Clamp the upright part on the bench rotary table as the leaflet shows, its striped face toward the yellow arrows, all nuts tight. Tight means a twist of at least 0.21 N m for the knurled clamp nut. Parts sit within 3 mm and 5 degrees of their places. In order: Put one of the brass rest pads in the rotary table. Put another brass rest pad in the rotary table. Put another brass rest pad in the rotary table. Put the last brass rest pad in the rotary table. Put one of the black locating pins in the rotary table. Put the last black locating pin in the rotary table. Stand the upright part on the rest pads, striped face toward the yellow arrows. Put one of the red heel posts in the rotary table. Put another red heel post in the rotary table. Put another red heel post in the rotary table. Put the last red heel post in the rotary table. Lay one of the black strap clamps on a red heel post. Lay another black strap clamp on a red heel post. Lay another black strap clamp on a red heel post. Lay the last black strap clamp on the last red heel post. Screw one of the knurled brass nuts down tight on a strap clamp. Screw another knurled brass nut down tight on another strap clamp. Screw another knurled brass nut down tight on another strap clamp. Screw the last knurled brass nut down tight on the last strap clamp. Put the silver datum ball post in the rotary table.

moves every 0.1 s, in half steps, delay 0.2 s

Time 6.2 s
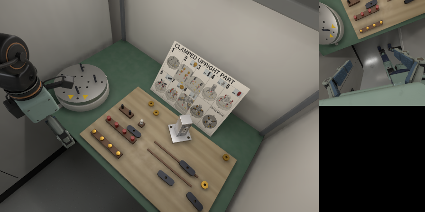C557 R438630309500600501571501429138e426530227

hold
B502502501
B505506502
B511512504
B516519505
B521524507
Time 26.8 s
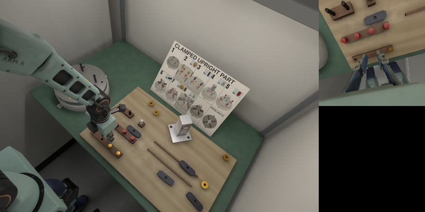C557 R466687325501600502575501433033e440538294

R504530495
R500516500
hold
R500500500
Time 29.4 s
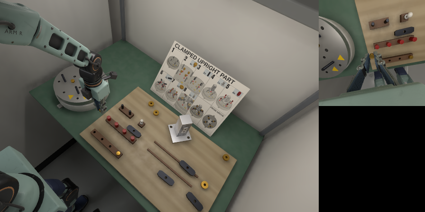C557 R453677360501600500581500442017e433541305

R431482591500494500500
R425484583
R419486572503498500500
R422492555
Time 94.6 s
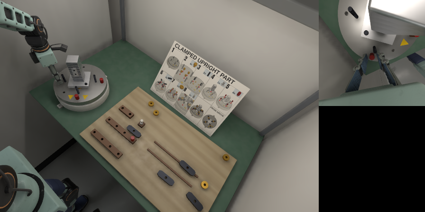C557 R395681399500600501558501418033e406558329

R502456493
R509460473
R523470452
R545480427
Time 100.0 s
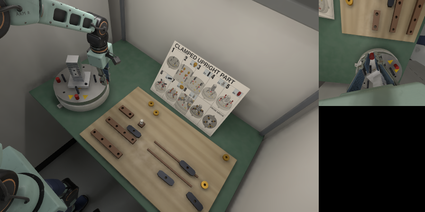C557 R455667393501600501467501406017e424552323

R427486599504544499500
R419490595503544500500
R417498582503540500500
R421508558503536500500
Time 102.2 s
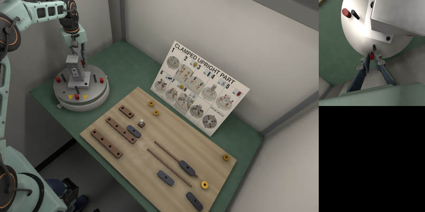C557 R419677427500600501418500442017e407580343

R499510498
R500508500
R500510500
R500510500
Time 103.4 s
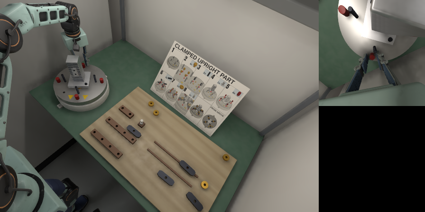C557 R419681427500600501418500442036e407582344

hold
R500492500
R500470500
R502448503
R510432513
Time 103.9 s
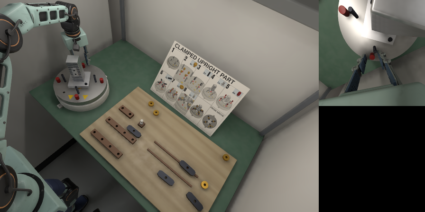C557 R419680427500600501418500442041e407582344

R524432514
R547438502
R571452481
R590468456
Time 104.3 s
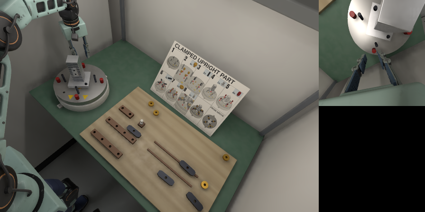C557 R421667429500600501418501442041e409579343

R599482441
R600492430
R599500421499498498500
R595506420
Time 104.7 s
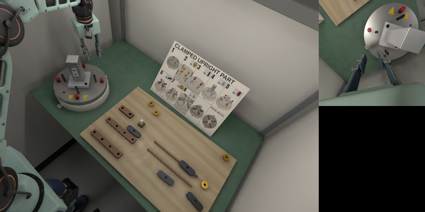C557 R440659421500600501418501442041e416569337

R592508416500498500500
R590512413
R588512412497498500500
R587514410
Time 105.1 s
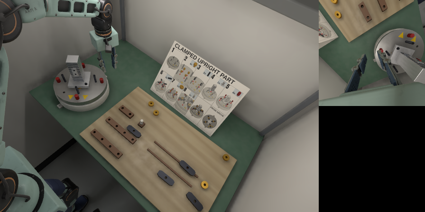C557 R461660403500600502419501441041e424558329

R584514410499498498500
R582516407499496498500
R579516406
R578516407500498500500
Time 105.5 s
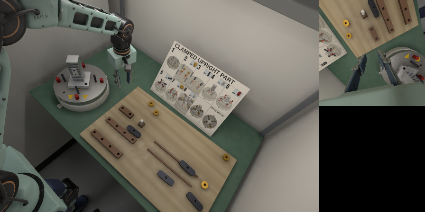C557 R480663383500600501420501440041e432552321

R578518405500498500500
R578516405
R575516404497498500500
R574518400
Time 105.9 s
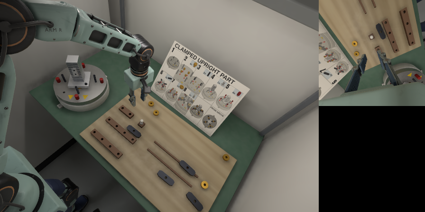C557 R498667362500600501421501438041e441549314

R573518401499498498500
R573518401
R571518399500498500500
R570520398500496500500
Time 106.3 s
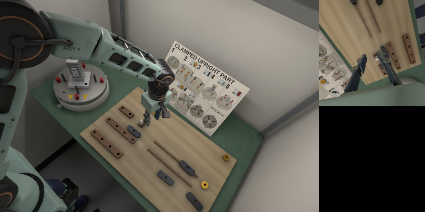C557 R515671340501600500422501437041e451549308

R569518399
R567518400499498498500
R567518397
R565520397499498498500
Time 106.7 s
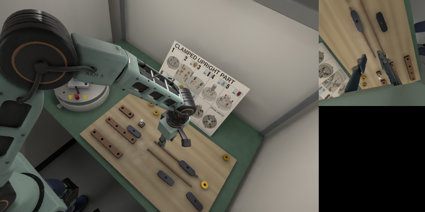C557 R530675318501600501424501435041e463551301

R565520394
R565520397
R560522398
R554524403
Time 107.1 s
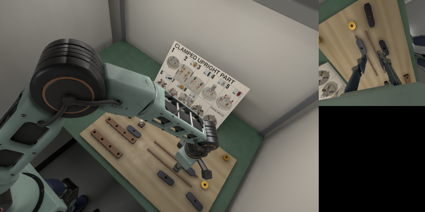C557 R545679294501600500425501434041e475557292

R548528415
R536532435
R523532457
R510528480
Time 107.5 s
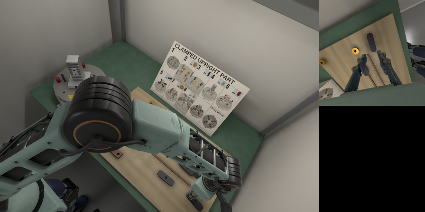C557 R558685273501600500424500434041e486565282

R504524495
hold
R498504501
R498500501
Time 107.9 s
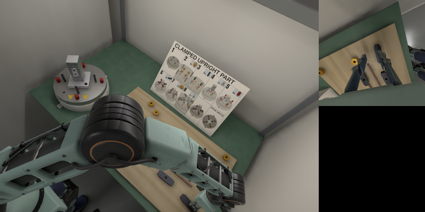C557 R561691267501600500424501434041e490570279

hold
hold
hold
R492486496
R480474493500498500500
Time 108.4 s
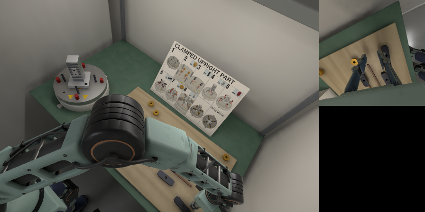C557 R561692268501600500424501434041e490570280

R456482486
R440504481
R447526483501500502500
R467540490
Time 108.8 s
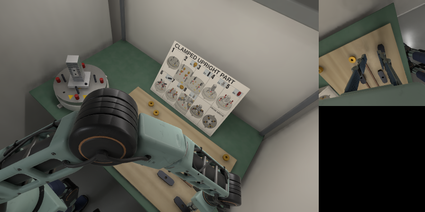C557 R556688266502600500425501434041e486564279

R486540495
R496532498
R499518498
R500506500
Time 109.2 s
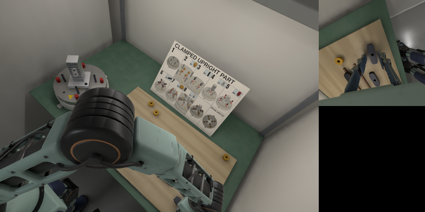C557 R548695263501600500425501434041e486564277

hold
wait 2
R500500500500500500460
hold
hold
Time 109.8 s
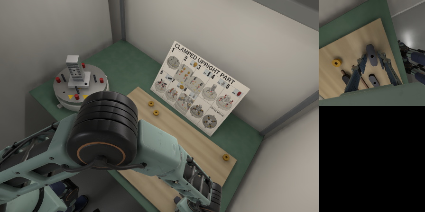C557 R547698263501600500425501434041e487565277

hold
hold
hold
R500490500
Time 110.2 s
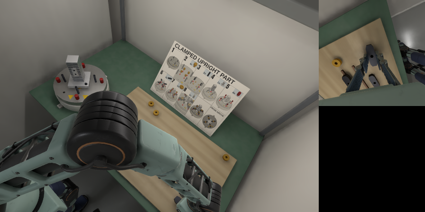C557 R547698263501600500425501434026e487565277

R500474500
R492460509
R474456525
R456458551
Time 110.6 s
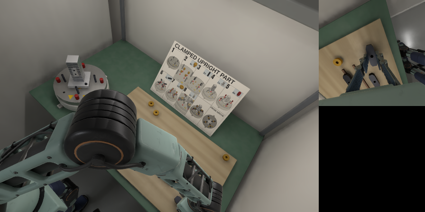C557 R547695263501600500425501434026e486563277

R443464577500502500500
R436470594498506501500
R439474600500508503500
R441476604500510503500
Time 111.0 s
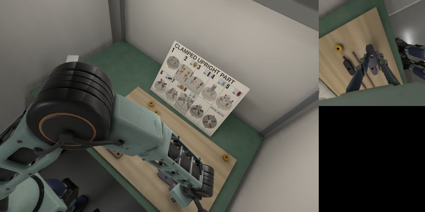C557 R539687274502600500425502434026e476554283

R444480604501512502500
R445482606500512500500
R445482608500512500500
R446482607501512502500
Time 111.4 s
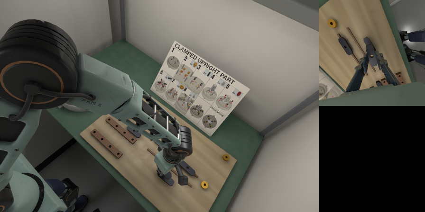C557 R525681297501600500420501440026e464548293

R447482609501512502500
R449482607501510502500
R447482609501510502500
R446484607500512500500
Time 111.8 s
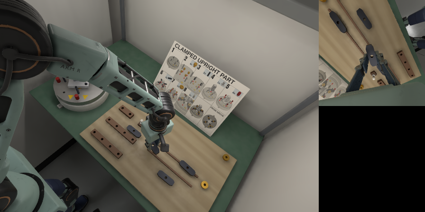C557 R513678321501600500415501448026e452547303

R445484606502512499500
R443484607503512500500
R442482605501512502500
R442482605500510500500
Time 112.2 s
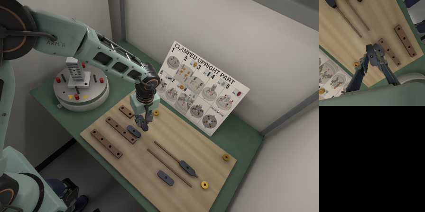C557 R501674345501600500410501456026e442547311

R441482604502510499500
R437484602503512500500
R435484598501512502500
R430482599501512502500
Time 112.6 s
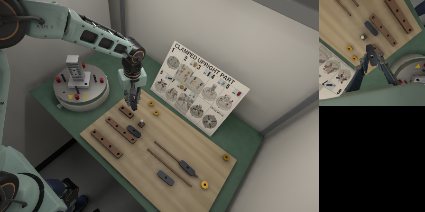C557 R488670368501600500407501464026e434551319

R428482596500512500500
R424480594502510499500
R421482591503510500500
R416482585503512500500
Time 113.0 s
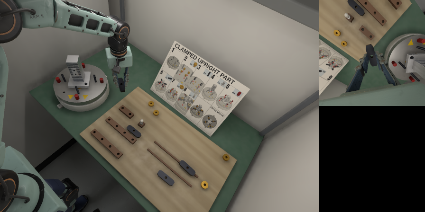C557 R473666390500600500404500473026e426557327

R413482577501512502500
R402482573501512502500
R399484565502512499500
R396488552502510499500
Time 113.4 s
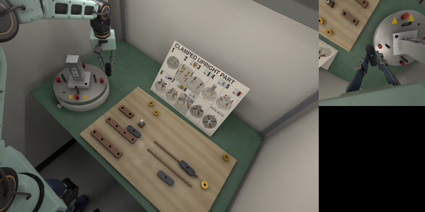C557 R454662409500600500402500481026e418564334

R392492537501510502500
R405502518501508502500
R424510500
R453520491
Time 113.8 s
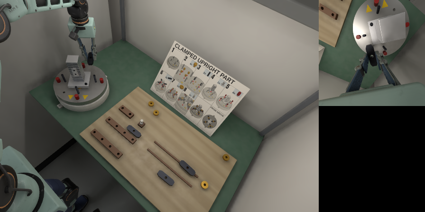C557 R431660420501600501401501490026e408570338

R480526490
R498526494
R500518497
R500510500
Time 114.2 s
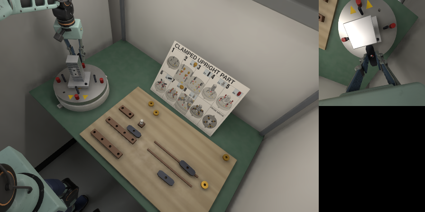C557 R419664420500600501400501491026e402569337

R500504500
R500502500
hold
hold
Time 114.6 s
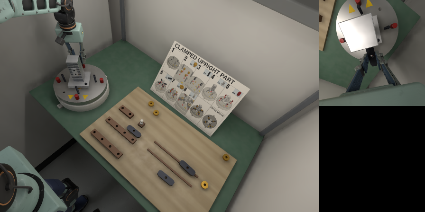C557 R419667419500600501400500491026e402570337

hold
R499500498
R498502497
R498506497
R499508498
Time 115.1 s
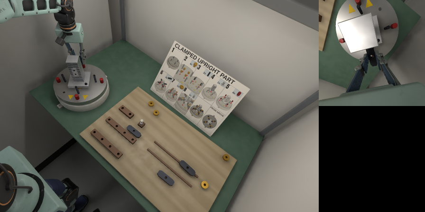C557 R419668419500600501400500491026e402570337

R500510500
R500510500
R500510500
R500510500
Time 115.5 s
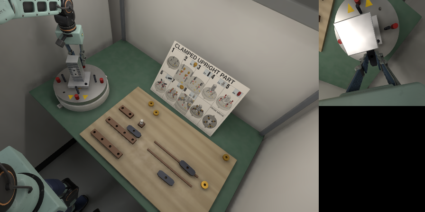C557 R419670419500600501400500491026e401571337

R500508500
R500508500
R500510500
R500510500
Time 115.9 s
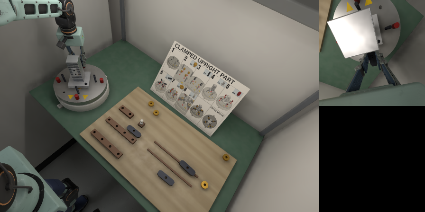C557 R419672419500600501400500491026e401572338

R500508500
R500508500
R500510500
R500510500
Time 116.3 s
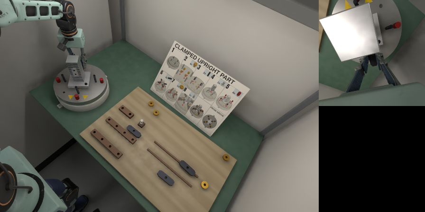C557 R419674419500600501400500491026e401573338

R500506500
R500502500
hold
hold
R500500500
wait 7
R500500500500500500515
hold
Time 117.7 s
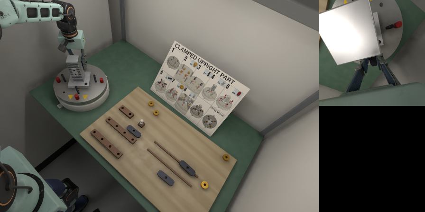C557 R419676419500600501400500491026e401573339

hold
hold
R500498500
R500488500
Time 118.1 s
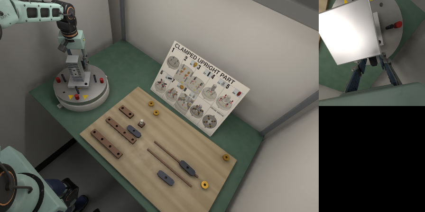C557 R419676419500600501400500491041e401574339

R500478500
R500464500
R506458501
R524460502
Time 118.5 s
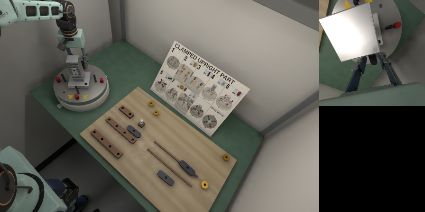C557 R419673419500600501400500491041e401572338

R550470502500498500500
R583480489500496500500
R603490473500490500500
R607498455500486500500
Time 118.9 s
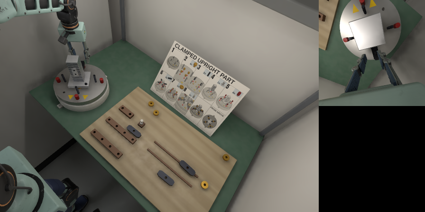C557 R424665419500600501400500491041e404570337

R603506441500482500500
R593508431500480500500
R590510423500480500500
R586512416499480498500
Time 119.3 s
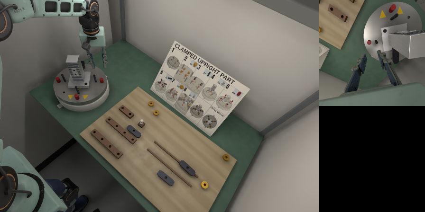C557 R447665410500600501402500481041e415564334

R580516411499482498500
R572516409499482498500
R569516406497480500500
R567516403497480500500
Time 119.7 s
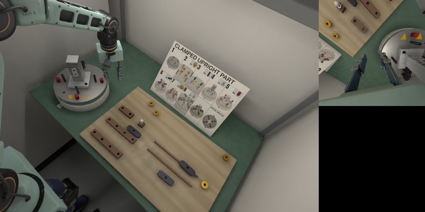C557 R467668392500600502406501466041e424556327

R565518402500480500500
R561518400500482500500
R559516399497482500500
R557518398497480500500
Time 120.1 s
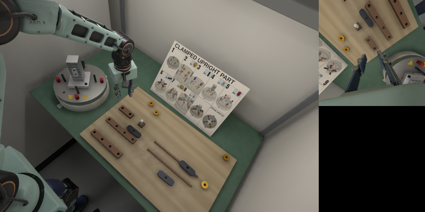C557 R482671371500600501412501452041e432550319

R557518398499480498500
R557518393499480498500
R555516394500480500500
R553516396500480500500
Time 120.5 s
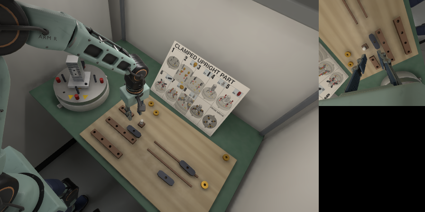C557 R495675348501600501420501439041e441546311

R555516397497482500500
R555516397497482500500
R557518398500482500500
R560518398500484500500
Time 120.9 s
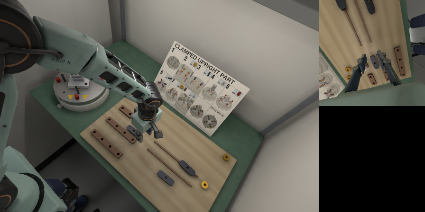C557 R507679325501600501430501428041e451545302

R561516402499490498500
R563516411
R558520428
R547526449
